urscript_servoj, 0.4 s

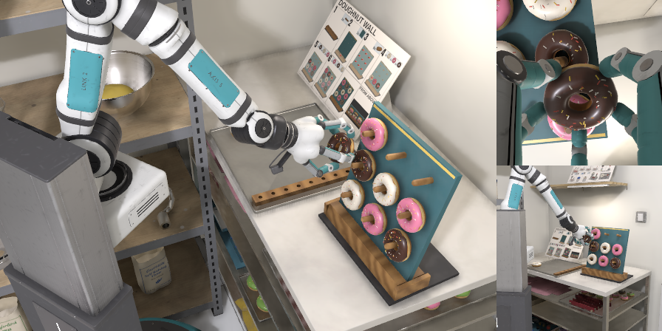R joints 58 7 138 -48 -29 3, 422 -409 265, 71 -46 -53, 64 13 75, 68, tips 0 -41 147, 42 -13 146, 25 35 147, -25 35 146, -40 -13 146. Torso joints 734. Base. Camera -563 -835 1146, 62 43 -66, 54 -84 -3
servoj([1.0113, 0.1204, 2.4074, -0.8337, -0.5028, 0.0521])
rq_move(145)
set_thumb([0.000, -0.041, 0.147])
set_index([0.042, -0.013, 0.146])
set_middle([0.025, 0.035, 0.147])
set_ring([-0.025, 0.035, 0.146])
set_little([-0.040, -0.013, 0.146])
set_torso([0.734])
set_base([0.000, 0.000, 0.0000])

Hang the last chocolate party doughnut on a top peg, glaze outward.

servoj([1.2620, 0.2352, 2.3145, -0.9592, -0.8490, 0.0357])
rq_move(168)
set_thumb([0.000, -0.038, 0.146])
set_index([0.038, -0.013, 0.145])
set_middle([0.023, 0.032, 0.146])
set_ring([-0.023, 0.033, 0.145])
set_little([-0.037, -0.012, 0.146])
